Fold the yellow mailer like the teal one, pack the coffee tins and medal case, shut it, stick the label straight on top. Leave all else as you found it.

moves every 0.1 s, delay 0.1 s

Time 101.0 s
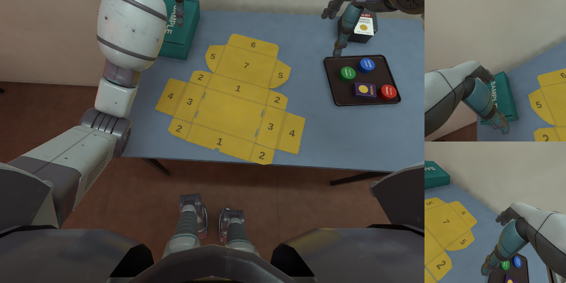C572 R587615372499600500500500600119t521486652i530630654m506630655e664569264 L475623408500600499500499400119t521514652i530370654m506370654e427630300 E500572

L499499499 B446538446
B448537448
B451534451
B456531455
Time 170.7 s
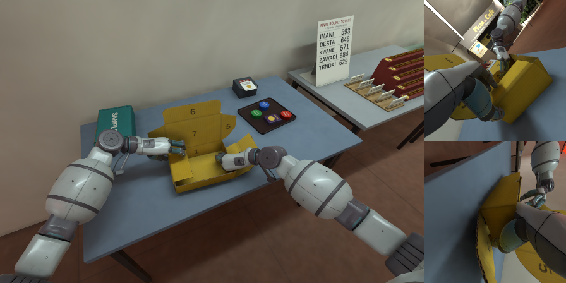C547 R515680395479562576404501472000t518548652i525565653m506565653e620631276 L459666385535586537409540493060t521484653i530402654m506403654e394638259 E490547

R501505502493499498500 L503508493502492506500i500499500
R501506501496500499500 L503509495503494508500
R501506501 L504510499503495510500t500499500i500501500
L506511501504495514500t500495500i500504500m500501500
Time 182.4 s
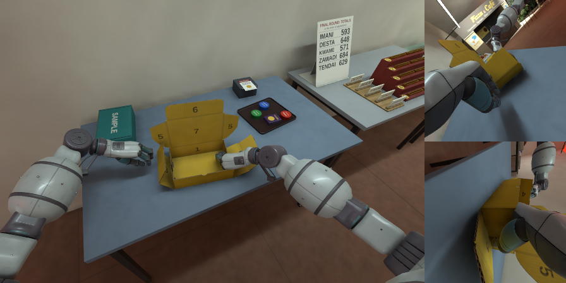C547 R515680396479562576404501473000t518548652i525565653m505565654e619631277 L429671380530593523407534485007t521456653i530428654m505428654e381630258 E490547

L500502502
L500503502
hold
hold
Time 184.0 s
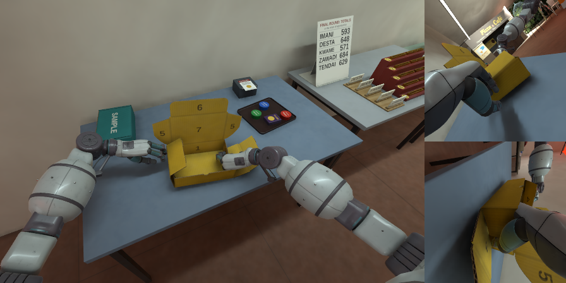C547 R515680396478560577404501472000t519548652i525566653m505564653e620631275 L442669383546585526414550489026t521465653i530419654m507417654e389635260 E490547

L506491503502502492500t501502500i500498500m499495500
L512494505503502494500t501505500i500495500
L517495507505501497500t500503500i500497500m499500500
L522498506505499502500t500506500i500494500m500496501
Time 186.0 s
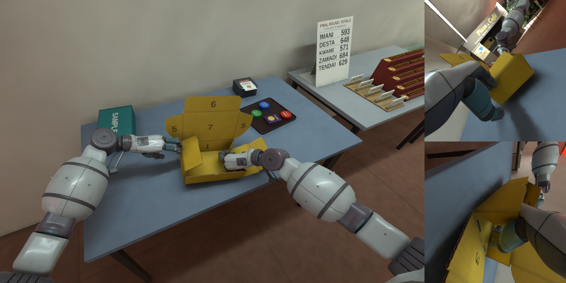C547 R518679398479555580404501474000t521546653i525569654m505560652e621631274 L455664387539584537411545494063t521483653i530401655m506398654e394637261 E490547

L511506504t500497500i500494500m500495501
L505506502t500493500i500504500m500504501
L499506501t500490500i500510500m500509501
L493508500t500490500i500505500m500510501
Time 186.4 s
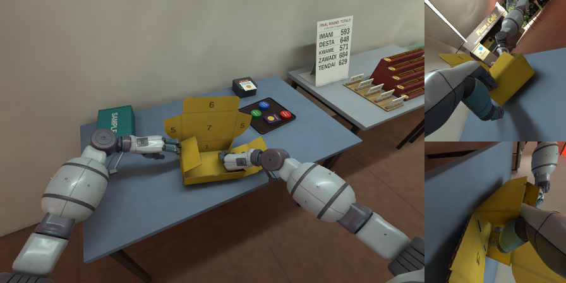C547 R517679397478556580404501473000t521547653i525569654m505561652e620631273 L454665386539584537410544494054t521479653i530406654m506404654e394637260 E490547

L487510500t500497500i500503501m500504501
L483514498t500497500i500502501m500505500
L481513497t500499500i500502500m500501500
L477510496t501490498i500507498m500505498
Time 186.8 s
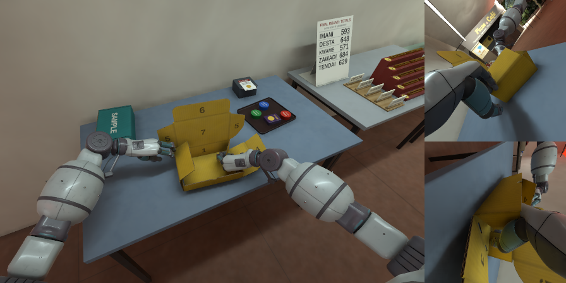C547 R516680396478557579404501472000t520548652i525569654m505563653e620631274 L449669385538585537410543494042t521473653i530411655m506410655e392637258 E490547

L471506494t502482496i500512497m500507498
L461503490
L462502490t499506501i500496501m500499501
L479502494500500500500i500491502
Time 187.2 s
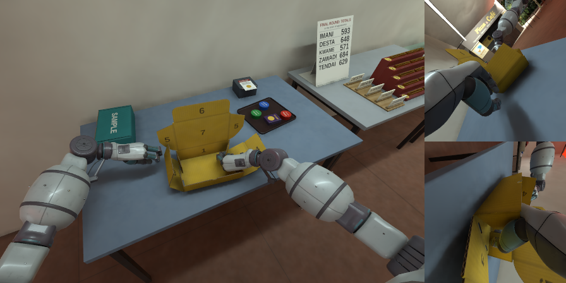C547 R516680396478557579404501472000t520548652i525569654m505563653e620631274 L434670382537585538410543493016t523457650i530423652m506417653e387636254 E490547

hold
Lt500505501
hold
L500502501
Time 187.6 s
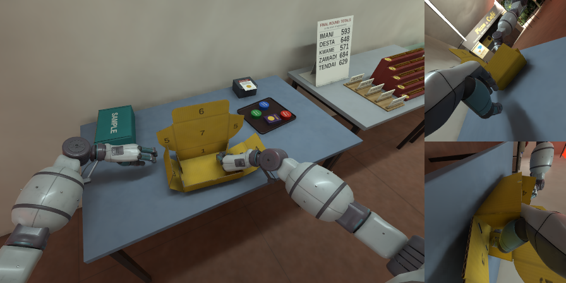C547 R515680396477557579404501472000t520549652i525569654m505563653e619631274 L431671381537585538410543494036t521470653i530414654m506413654e385635253 E490547

L499502501
L499502500
hold
hold
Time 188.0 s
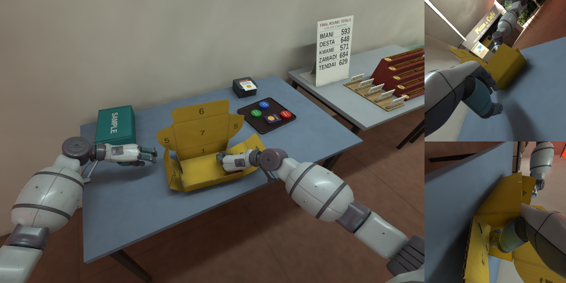C547 R515680396477557579404501472000t520549652i525569654m505563653e620631274 L431671381537585538410543493037t521471653i530413654m506413654e385635253 E490547

hold
L502499478501500503500t500497500i500502500m500502500e487500477
L505496456502500507500t500494500i500504500m500505500e477501455
L508495447502501508500i500504500
R498507500500500500500 L512495448502501507500t500496500i500504500m500505500
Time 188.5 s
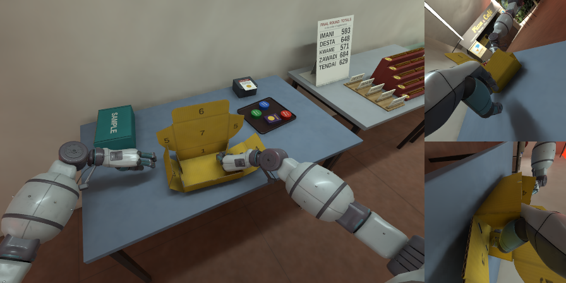C547 R515680395477557579404501471000t520549652i525569654m505563653e620631273 L432670374534586538408539494035t521470653i530414654m506414654e380635242 E490547

R499506501497501500500 L516495451502501507500t500497500i500504500m500505500
R500505501493503499500 L520496452502501507500t500497500i500504500m500505500
R501504502491504498500 L525497454502501507500t500496500i500505500m500505500
R502503503490503498500 L529498457502501507500t500496500i500505500m500505500
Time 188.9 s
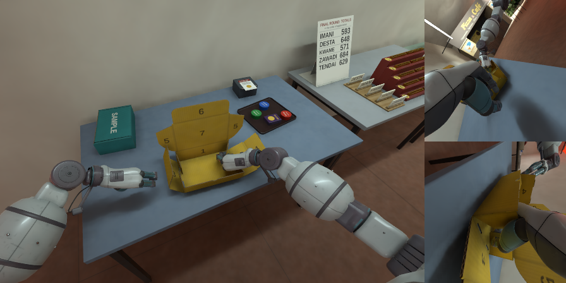C547 R516679395480561577404501474000t520549652i525569654m505563653e620631275 L438667349522588542404527496022t522464653i530420654m506422654e372633222 E490547

R504503503490498498500 L536499463502501507500t500496500i500505500m500505500
R507503503491493497500 L543499472502501507500t500496500i500505500m500505500e510508488
R511503503493491498500 L549500483501501507500t500496500i500505500m500504500e521516501
R513504503495491499500 L552501492501501507500t500496500i500505500e528521512
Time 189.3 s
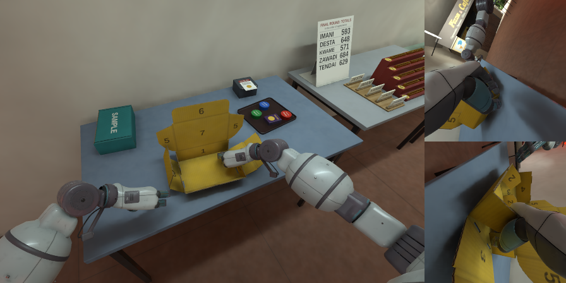C547 R518679396480570568404501471000t520550652i525569654m505564653e620628280 L454665333512588546401515497012t522459653i530426655m506428654e373634212 E490547

R513505503496491499500 L554502499502501507500t500496500i500503500e533524520
R513506503497493500500t506532485m502488494 L554503503502501507500t500497499i500502499m500501499e538524524
R509505503499496500500 L554502506502501507500t500491497i500506498m500504499e542523526
L553502507502501507500t499501500i501500500m499500500e544521527
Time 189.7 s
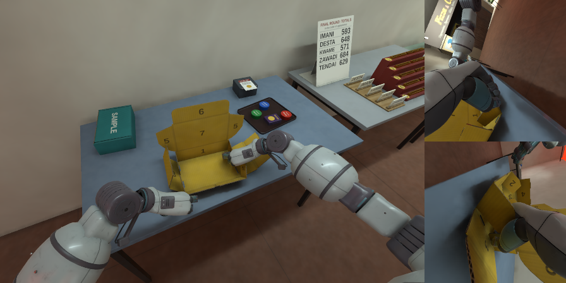C547 R523679396473573562409500460000t519550652i525567654m504565654e622625283 L476666331503588548400504499004t522455653i530431654m506430654e387644219 E490547

L553506509502501508500t500496499i500502499m500501500e545519527
L551508513502500508500t501493498i500505498m500501499e546516528
L549511518502500507500t501488496i499507497m500503498e545512529
L547515522502501507500t501491497i500506498e544509529
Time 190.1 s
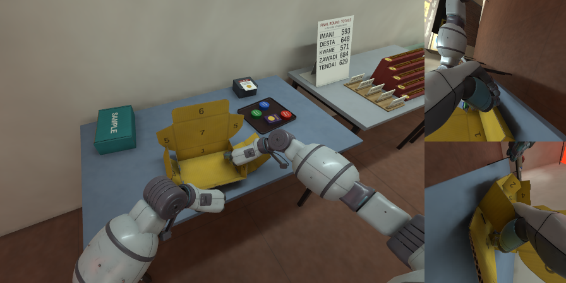C547 R523679397472573562409501458000t519550652i525567654m504566654e622625284 L499668336493586551400492499000t522450652i530434653m506432654e407652232 E490547

L544516526503501507500t500499500i500501500m500499501e543505529
L540517525503501507500t500504502i500499501m500497502e532499532
L524511515t500504501i500499501e514497523
L507504505t500504502i500497501m500498501e502498508
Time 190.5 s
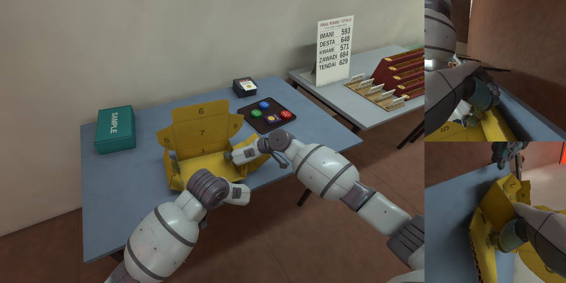C547 R523679396472573562409501458000t519550652i525567654m504566654e621625284 L518675346484582555402481500000t521449652i530433654m506432653e425654245 E490547

Rt508532485i504479491m502486493
Lt500502501
L500501501500500500500
hold
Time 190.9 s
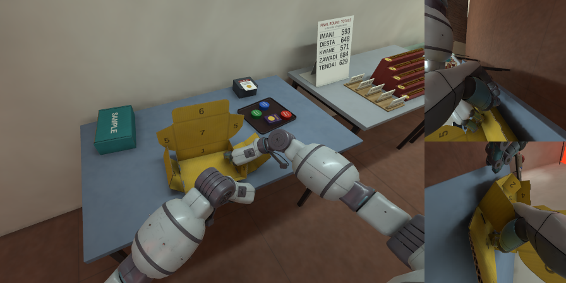C547 R524679397472573562409501458000t519550652i528567654m504565654e622625284 L520675347484582555402480500002t521453653i530431655m506431654e426654248 E490547

L499503506
R501507500 L496506515
L496503519e496494515
L497497516e488490522
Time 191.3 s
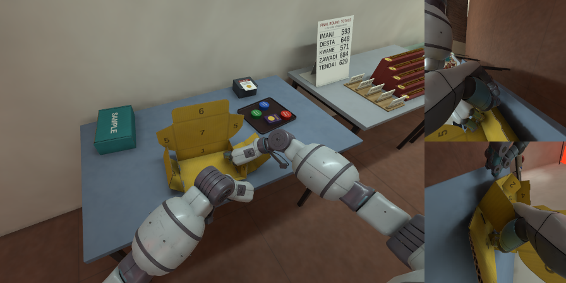C547 R523679397472573562409501458000t520550652i528567654m503565654e621625284 L519676350483582555402480500002t521454653i530430655m506431654e425653249 E490547

L496494513e486489521
L496494513e492492515
L497495512
L497496513
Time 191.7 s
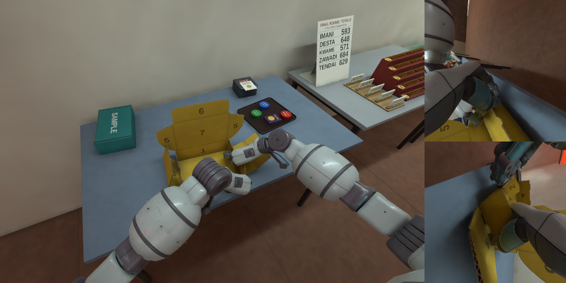C547 R523679397472573562409500458000t520550652i528567654m503565654e621625284 L517674356483582555402480500003t521454653i530430655m506430654e421649257 E490547

Rt508533485m504486492 L497497512
L498498510
L498499507500499500500
hold
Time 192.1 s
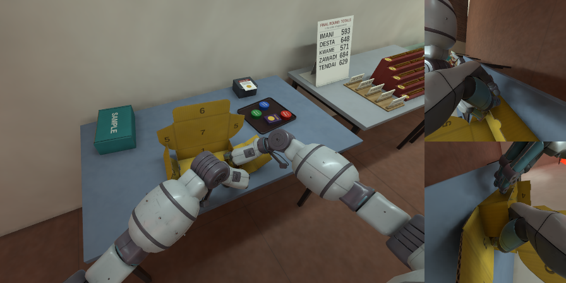C547 R523679397472573563409500459000t521550652i528567654m508565654e621625284 L516673360483582555402480500003t521454653i530430655m506430654e421648260 E490547

hold
Lm499500500
Rt508533485i500479490
R499508498498504499500
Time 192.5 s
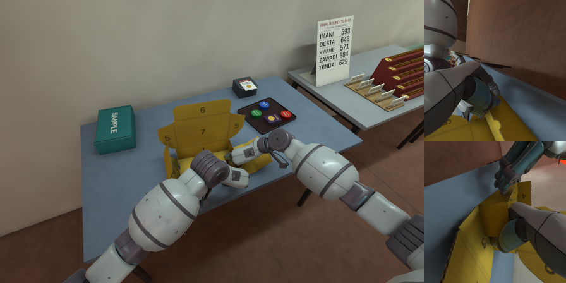C547 R523679397472573563409500459000t521549652i529567654m510565654e621625284 L516673360483582554402480500003t521454653i530430655m506431654e421648261 E490547

R495507497498511499500 Lm499500501
R492507496499513499500
R489507496500512499500t509534484 L500500503
R492506497499505500500
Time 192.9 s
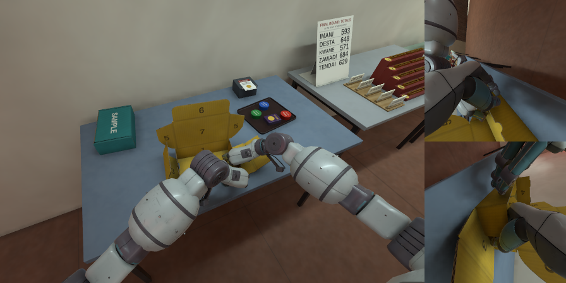C547 R522679397480573565405500470000t521549652i529566654m510565653e621626282 L516673361483582555402480499002t521454653i530430655m505432654e421648261 E490547

R501506498499496500500 L500500503m500497501
R508507500499490500500
R511507500500489500500 Lm500497501
R509508500502491501500
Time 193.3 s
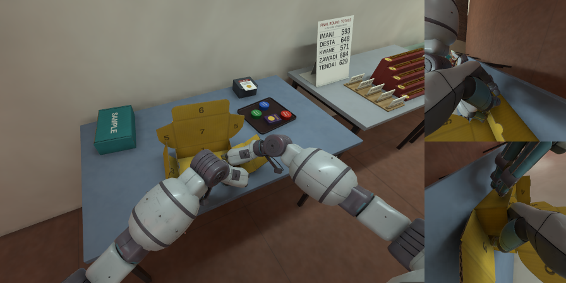C547 R522679397479573565405501468000t521549652i529566654m510565653e622625282 L516673361483582555402480499002t521454653i530430655m505431654e421648261 E490547

R506509499506495503500 Lm500498501
R504510498508498504500t510533484m497486492
R503510498508499503500t504533484i500477489m497489494
R503510498506500502500
